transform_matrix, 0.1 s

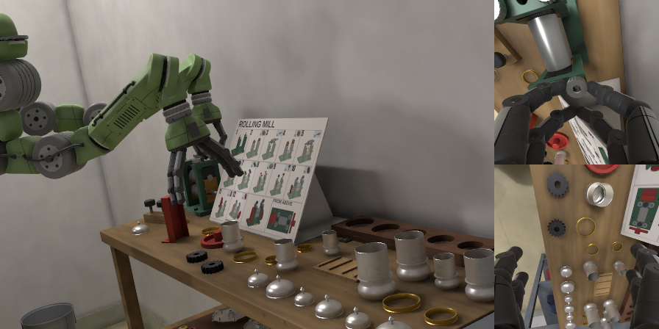R 380 -500 183, 15 -15 -98, 99 1 14, 126, tips 18 -74 147, 18 74 147, -18 74 147, -18 -74 147. L 633 -46 175, -3 -10 -99, 96 -29 0, 21, tips 19 18 146, 18 -19 146, -18 -7 147, -18 7 146. Base. Camera -193 -1706 430, 48 86 -16, 84 -51 -17
right matrix: 0.009 0.989 0.145 0.380 0.989 0.012 -0.148 -0.500 -0.148 0.145 -0.978 0.183; gripper: 0.126; thumb: 0.018 -0.074 0.147; index: 0.018 0.074 0.147; middle: -0.018 0.074 0.147; ring: -0.018 -0.074 0.147
left matrix: 0.293 0.956 -0.031 0.633 0.950 -0.295 -0.099 -0.046 -0.103 -0.001 -0.995 0.175; gripper: 0.021; thumb: 0.019 0.018 0.146; index: 0.018 -0.019 0.146; middle: -0.018 -0.007 0.147; ring: -0.018 0.007 0.146
base: 0.000 0.000 0.000

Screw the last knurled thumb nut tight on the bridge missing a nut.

right matrix: 0.009 0.989 0.145 0.380 0.989 0.013 -0.148 -0.500 -0.149 0.144 -0.978 0.183
left matrix: 0.279 0.960 -0.032 0.633 0.955 -0.281 -0.098 -0.046 -0.103 -0.003 -0.995 0.175; gripper: 0.025; thumb: 0.019 0.021 0.146; index: 0.018 -0.022 0.146; middle: -0.018 -0.010 0.146; ring: -0.018 0.011 0.146
